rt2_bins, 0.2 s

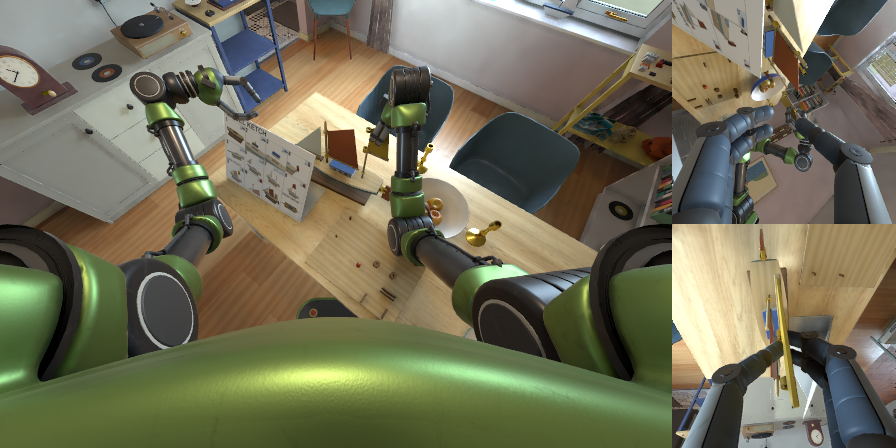R 643 -133 1140, 5 27 -96, -88 46 8, 0, tips 0 -7 144, 12 8 146, -12 7 146. L 678 241 1228, 4 -84 -54, 77 -32 55, 24, tips 0 21 145, 12 -20 146, -12 -19 146. Base. Head 0 66. Camera 95 1 1689, 41 0 -91, 0 -100 0

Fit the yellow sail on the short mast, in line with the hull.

0 131 126 127 128 128 128 255 128 128 128 128 128 128 128 128 128 128 128 128 128 128 128 208 128 128 128 128 128 128 128 128 128 128 128 128 128 128
